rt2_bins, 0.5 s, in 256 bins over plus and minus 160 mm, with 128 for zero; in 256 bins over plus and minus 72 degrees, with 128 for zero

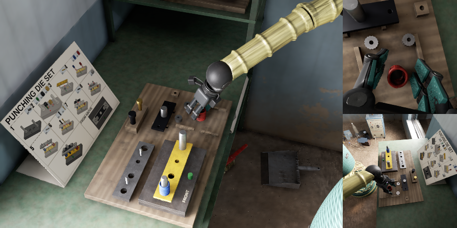R 646 -363 64, 32 -16 -93, -44 -90 0, 55. Camera 354 596 1080, 27 -64 -72, -93 -37 -1

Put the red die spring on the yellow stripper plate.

0 128 128 124 128 128 128 198
